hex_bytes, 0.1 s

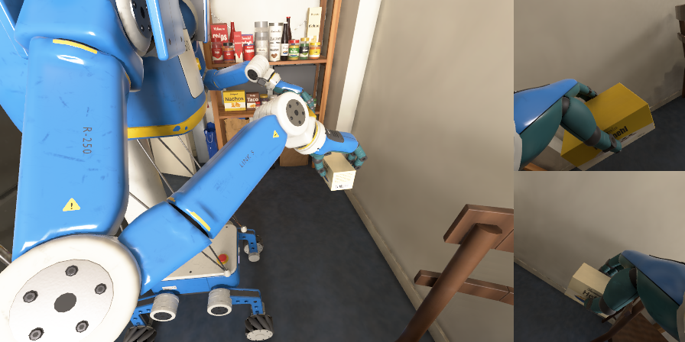R 176 283 419, 21 94 28, 97 -24 7, 45, tips 15 17 124, 21 76 125, 4 77 125. L 146 283 788, 25 94 -24, -97 24 -7, 88, tips 15 4 124, 21 -102 125, 4 -97 126. Base. Camera 1103, -2 56 83, 100 3 0

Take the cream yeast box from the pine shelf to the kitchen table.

800800800800800800B208008008008008008008008008008008008008008008003C08008008008008008008008008007C17D87CB
